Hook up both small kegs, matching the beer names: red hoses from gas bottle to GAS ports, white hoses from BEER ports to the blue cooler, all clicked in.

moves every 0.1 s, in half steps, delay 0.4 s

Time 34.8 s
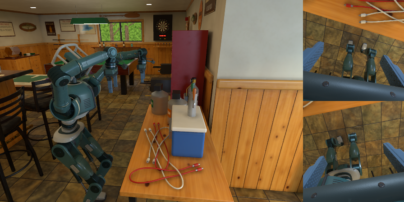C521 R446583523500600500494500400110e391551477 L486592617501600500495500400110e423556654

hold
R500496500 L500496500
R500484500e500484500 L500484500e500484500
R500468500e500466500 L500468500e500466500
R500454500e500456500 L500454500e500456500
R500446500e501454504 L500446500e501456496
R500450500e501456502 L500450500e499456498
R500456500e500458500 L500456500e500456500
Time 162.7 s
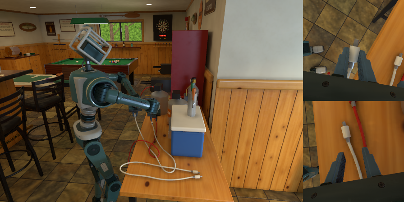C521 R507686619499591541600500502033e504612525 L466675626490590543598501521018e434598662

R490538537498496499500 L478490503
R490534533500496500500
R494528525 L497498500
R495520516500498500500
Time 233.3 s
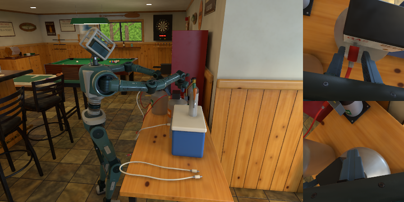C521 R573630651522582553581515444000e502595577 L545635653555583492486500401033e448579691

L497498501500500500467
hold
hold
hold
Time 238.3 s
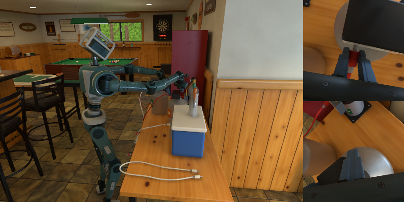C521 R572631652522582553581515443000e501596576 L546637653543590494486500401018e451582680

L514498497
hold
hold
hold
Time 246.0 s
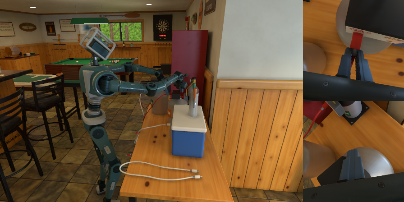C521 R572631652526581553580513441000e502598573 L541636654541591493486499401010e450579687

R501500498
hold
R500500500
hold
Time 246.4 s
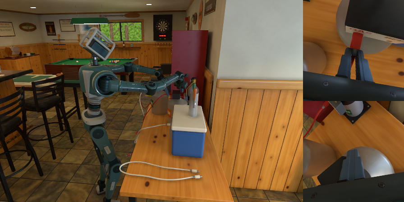C521 R572631652523581553581514443000e501597576 L541636654541591494486500401010e450580686

hold
L497498501500500500500
L494500501501500503500e497490501
L493500500
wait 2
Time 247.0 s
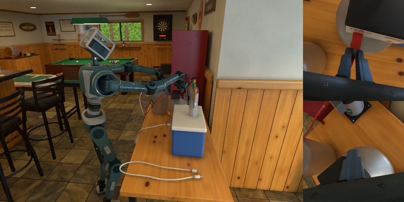C521 R572631652522582553581515443000e501597576 L541636654541591494486499401010e450580686

L494500501500500500523
hold
hold
hold
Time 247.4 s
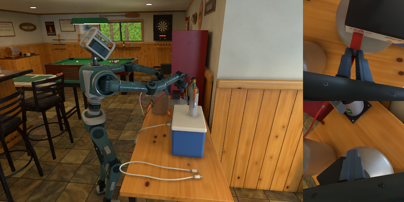C521 R572631652522582553581515443000e501597576 L541636654540591494486499401010e450579686

hold
hold
R501484491 L492484502
R506460476 L482454502
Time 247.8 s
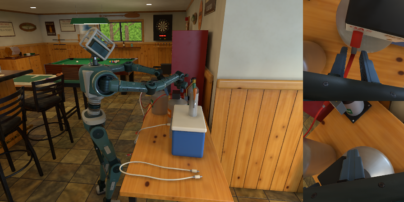C521 R571631652522582553581515443000e501597576 L540636654541591494486499401029e450578687

R500440457497500501500 L466434511501498503517
R480434444492500504500e510472449 L444438520499494504500
R461438429485500509500e507470435 L419454536500490507500
R441446418478500512500 L398472550501486510500
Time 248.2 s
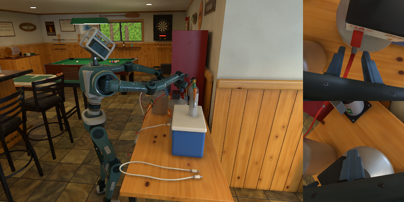C521 R572630651522582553581515443000e502596576 L540635654540591494486499401033e449578687

R426450413475502512500 L385484559501482513500e434456583
R418452413475504512500 L381488561501482513500e427460579
R411456420476504511500 L382488559501482513500e424468572
R403462429479506510500 L381488561498482513500e421478570
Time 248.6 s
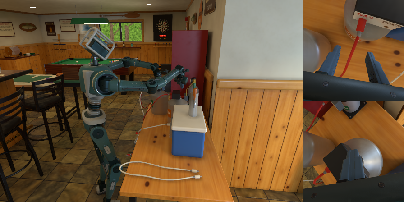C521 R568617640520585549580514442000e503591566 L529623658538592495490499400050e443568699

R394470440483510508500 L380488560498482513500e415480564
R388476448487512506500e484484437 L380488560498482513500e409482558
R384482458489512502500e483476439 L381488558500482514500e408492552
R382486465493512500500e478466442 L381488558498482513500e403500549
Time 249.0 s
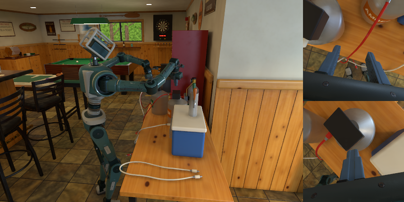C521 R552607622514593533578510438000e503587551 L504620670531595501503500400050e428559716

R380490471493514500500e482474455 L381488558498480513500
R378490475496514499500e483472465 L381486558497480515500
R378492478496514499500e484464470 L381486558496482514500
R379492476496514499500e484456477 L381488558496482514500
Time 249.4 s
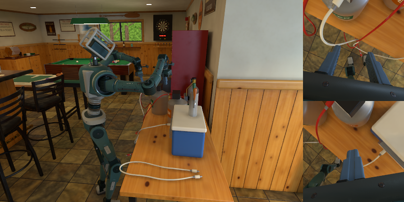C521 R529601611514596523572506431000e499584537 L479617683523597503516500401050e409556729

R405494481496510499500e487460487 L405490546498486511500
R452498490497506501500 L454496523
R489502498 L489500505
hold
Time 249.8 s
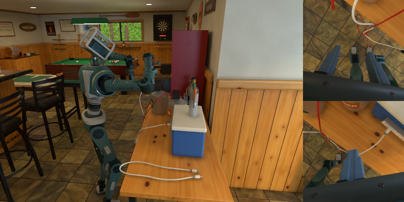C521 R504599606518597518565502424000e495577528 L454614695514599504529499404050e386559737

hold
hold
R497498501
R496498502
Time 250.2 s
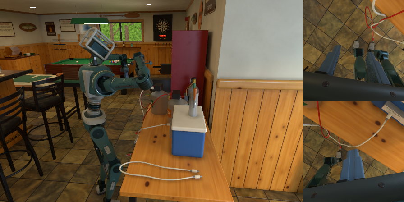C521 R491598603520597515561499421000e493572527 L442613701511599503535499406050e374563740

hold
hold
hold
hold
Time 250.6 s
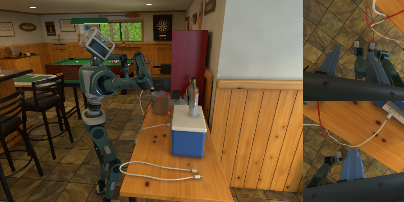C521 R491598603519597515561500421000e494572527 L442613701510599503535500406050e374563740

B499501497
B495505488
B490510474
B484516460
B480521448
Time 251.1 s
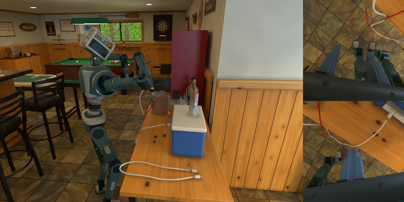C521 R491598604519597515561500421000e494572527 L442613701510599504535500406050e374563740

B477526438
B474529431
B472531426
B472532423
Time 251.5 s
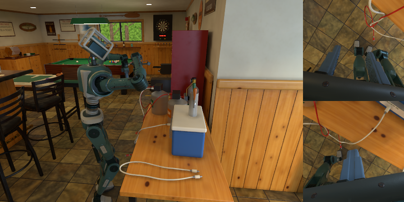C521 R485598599520597514556500417000e483572522 L444613699510599503528500404050e378563742

B472532424
B473531427
B476528433
B479524442
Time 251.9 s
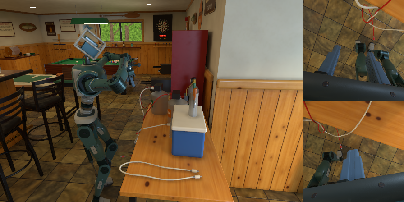C521 R467598586523597509538500408000e450572512 L446613693510599501509500400050e390563748

B482519453
B486514464
B492509477
hold
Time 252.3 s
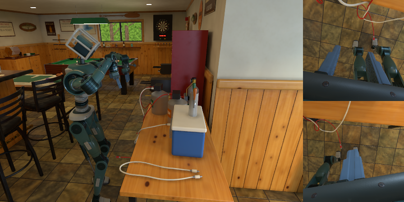C521 R444597578524597504517500402000e412572508 L446613686510599499487500401050e404563752

hold
hold
hold
hold
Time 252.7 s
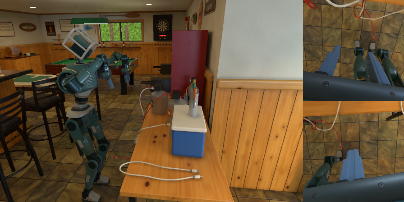C521 R433597575525597502507500400000e392572510 L446613683510599498477500403050e412563753

hold
L502500500
hold
hold
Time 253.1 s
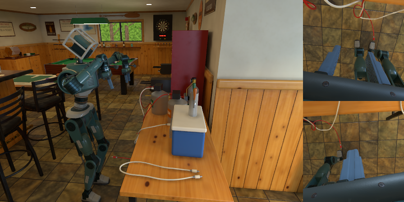C521 R433598575524597501506500400000e392572510 L447613682510599498476500403050e412563753

hold
R500502500 L500502500
R500508500e500508500 L500508500e500508500
R500516500e500516500 L500516500e500516500
R500524500e500524500 L500524500e500524500
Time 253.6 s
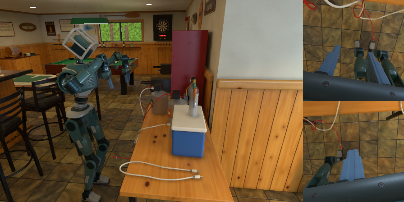C521 R433598575524597501506500400000e392572510 L447613683510599497476500403050e412563753

R500530500e500530500 L500530500e500532500
R500538500e500538500 L500538500e500538500
R500544500e500544500 L500544500e500542500
R500550500e498548498 L500550500e500546500
